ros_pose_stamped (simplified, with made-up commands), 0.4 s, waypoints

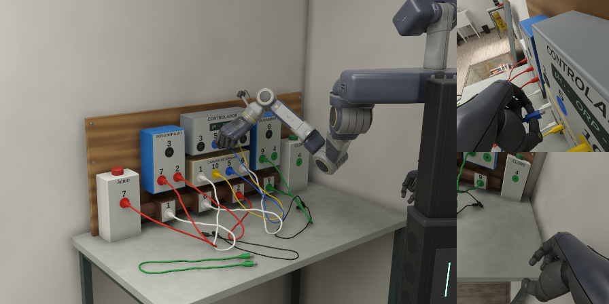R 339 -95 117, 10 32 -94, 97 16 16, 13, tips 14 27 125, 15 67 126, 6 44 75, -10 40 66, -21 39 60. L 463 545 267, 32 21 -92, 55 -83 0, 0, tips 18 -36 106, 19 -56 107, 6 -45 63, -10 -43 56, -22 -42 51. Base. Camera -1441 694 769, 96 -8 -26, -8 -100 1
right_pose: {position: {x: 0.3389, y: -0.0950, z: 0.1174}, orientation: {x: -0.627, y: -0.759, z: -0.160, w: 0.065}}
right_gripper: {position: 0.0128}
right_thumb: {thumb_x: 0.0144, thumb_y: 0.0274, thumb_z: 0.1246}
right_index: {index_x: 0.0155, index_y: 0.0667, index_z: 0.1257}
right_middle: {middle_x: 0.0060, middle_y: 0.0436, middle_z: 0.0746}
right_ring: {ring_x: -0.0098, ring_y: 0.0401, ring_z: 0.0659}
right_little: {little_x: -0.0214, little_y: 0.0388, little_z: 0.0599}
left_pose: {position: {x: 0.4631, y: 0.5454, z: 0.2666}, orientation: {x: -0.938, y: -0.284, z: -0.189, w: 0.056}}
left_gripper: {position: 0.0000}
left_thumb: {thumb_x: 0.0183, thumb_y: -0.0358, thumb_z: 0.1056}
left_index: {index_x: 0.0189, index_y: -0.0564, index_z: 0.1073}
left_middle: {middle_x: 0.0063, middle_y: -0.0447, middle_z: 0.0627}
left_ring: {ring_x: -0.0105, ring_y: -0.0426, ring_z: 0.0559}
left_little: {little_x: -0.0220, little_y: -0.0416, little_z: 0.0508}
base: {forward: 0.0000, left: 0.0000, turn_left: 0.000}

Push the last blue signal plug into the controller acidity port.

right_pose: {position: {x: 0.3388, y: -0.0952, z: 0.1174}, orientation: {x: -0.627, y: -0.760, z: -0.160, w: 0.065}}
right_gripper: {position: 0.0131}
right_thumb: {thumb_x: 0.0146, thumb_y: 0.0274, thumb_z: 0.1247}
right_index: {index_x: 0.0159, index_y: 0.0664, index_z: 0.1261}
right_middle: {middle_x: 0.0059, middle_y: 0.0436, middle_z: 0.0747}
right_ring: {ring_x: -0.0099, ring_y: 0.0394, ring_z: 0.0654}
right_little: {little_x: -0.0212, little_y: 0.0388, little_z: 0.0600}
left_pose: {position: {x: 0.4728, y: 0.5510, z: 0.2636}, orientation: {x: -0.938, y: -0.283, z: -0.192, w: 0.057}}
left_gripper: {position: 0.0001}
left_thumb: {thumb_x: 0.0193, thumb_y: -0.0481, thumb_z: 0.0981}
left_index: {index_x: 0.0217, index_y: -0.0429, index_z: 0.0988}
left_middle: {middle_x: 0.0063, middle_y: -0.0457, middle_z: 0.0613}
left_ring: {ring_x: -0.0107, ring_y: -0.0428, ring_z: 0.0556}
left_little: {little_x: -0.0220, little_y: -0.0426, little_z: 0.0498}
